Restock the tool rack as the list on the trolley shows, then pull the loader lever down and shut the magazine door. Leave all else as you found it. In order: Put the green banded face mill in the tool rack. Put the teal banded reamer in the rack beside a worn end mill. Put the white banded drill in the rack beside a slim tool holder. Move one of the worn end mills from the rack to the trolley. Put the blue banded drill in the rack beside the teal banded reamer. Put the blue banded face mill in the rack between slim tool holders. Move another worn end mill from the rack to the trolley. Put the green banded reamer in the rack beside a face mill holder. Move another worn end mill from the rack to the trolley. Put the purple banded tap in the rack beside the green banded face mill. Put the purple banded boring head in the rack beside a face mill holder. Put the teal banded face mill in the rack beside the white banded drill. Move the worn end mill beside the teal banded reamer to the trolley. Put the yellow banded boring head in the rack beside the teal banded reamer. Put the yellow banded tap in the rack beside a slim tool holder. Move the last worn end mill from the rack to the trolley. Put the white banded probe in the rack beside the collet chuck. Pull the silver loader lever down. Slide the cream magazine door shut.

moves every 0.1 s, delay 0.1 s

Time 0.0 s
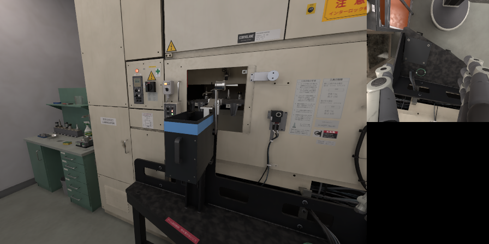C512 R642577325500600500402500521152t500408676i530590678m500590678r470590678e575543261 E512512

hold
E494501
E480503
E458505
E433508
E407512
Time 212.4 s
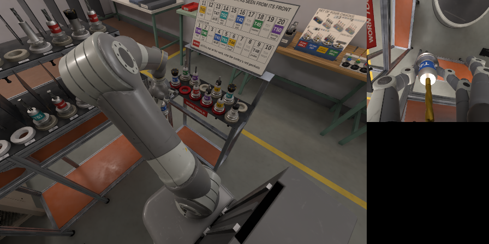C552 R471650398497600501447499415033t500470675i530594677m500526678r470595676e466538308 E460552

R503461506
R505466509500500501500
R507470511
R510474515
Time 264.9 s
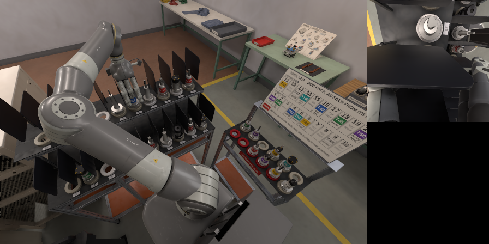C552 R428631405500600500549500413057t500459676i530607671m500540679r470601673e432570307 E460552

Rt500498500i500508494r500515489
R500497500i500505496r500513490
R500489500i500505496
R500477500i500505496r500506496
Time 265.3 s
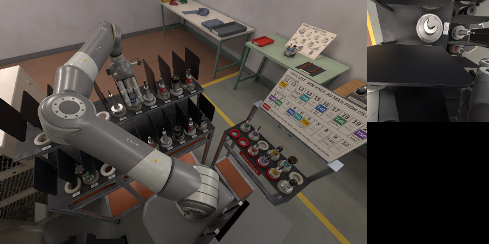C552 R428630405500600500549500413065t500454676i530617664m500542678r470620660e432570307 E460552

R501462499i500505496r500503498
R503450500i500505495
R507445504i500504496
R516450510t500505500m500494500
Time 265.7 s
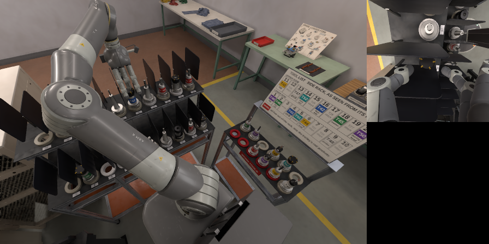C552 R428612405500600500549500413065t500455676i530621661m500542678r470625657e438562308 E460552

R531465518e522489522
R543482525t500510500m500489500
R552495530t500505500m500494500
R556502532t500510500m500494500
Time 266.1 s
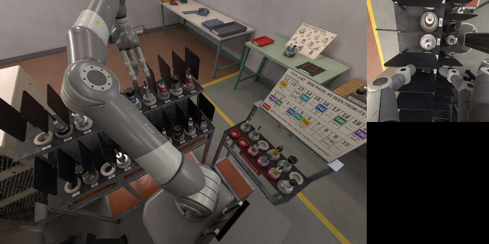C552 R443599414500600500549500413051t500461676i530620661m500535679r470625657e448556317 E460552

R555504530t500505500m500494500
R546504525t500506500m500494500
R532503518t500505500m500494500
R519501511t500505500
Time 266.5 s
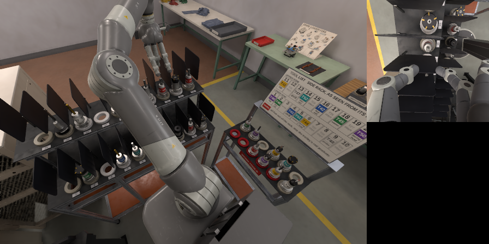C552 R465601426499600499549500413037t500467676i530620661m500528679r470625657e456557330 E460552

R508500505t500502500
Rt500506498i500503497m500490497r500499501
Rt500501500i500505496m500498499r500500499
Rt500502500i500503497m500501500
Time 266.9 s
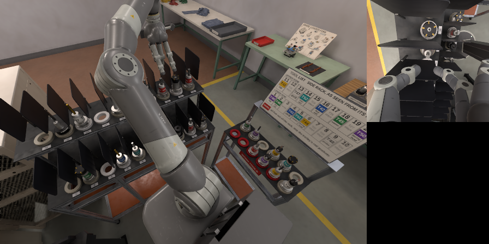C552 R468601428500600500549500413026t500472675i530619662m500521677r470624657e459558333 E460552

R500503500
R500510500i500505496r500503497
R500520500i500503497r500503497e486511498
R499535500r500503497
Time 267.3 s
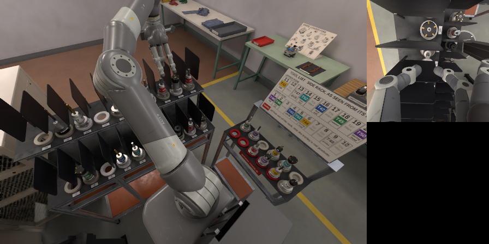C552 R468604428499600500549500413028t500473676i530620661m500524678r470620661e457558333 E460552

R499546500i500505496
R500549500i500503497r500503497
R501545500r500506495
R500533499i500505496
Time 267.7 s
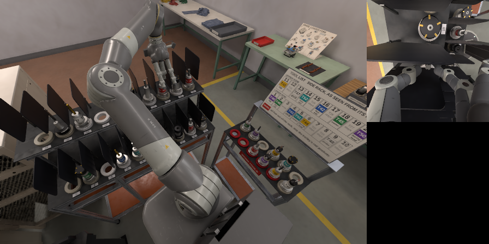C552 R468624428499600500549500413028t500473676i530620661m500524678r470618663e449567333 E460552

R500520499i500505496
R500509500
Ri500504496
Ri500502498
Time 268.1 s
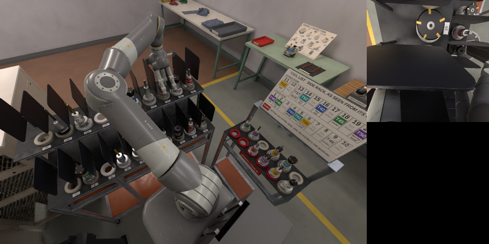C552 R468632428500600500549500413028t500473676i530623659m500524678r470624658e445571333 E460552

Rt500505500m500495500
hold
Rm500495500
Rt500505500m500495500
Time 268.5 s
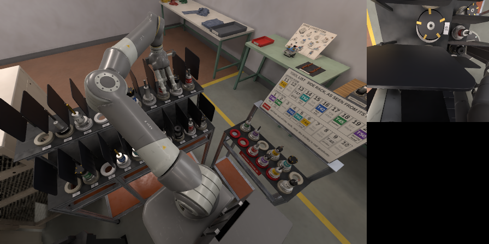C552 R468632428500600500549500413021t500477676i530625657m500521678r470624657e445571333 E460552

Rt500504500m500495500
Rt500504500m500495500
Rt500504500m500500499
R500500500t500501500m500497499
Rt500511496i500496504m500481492r500498502
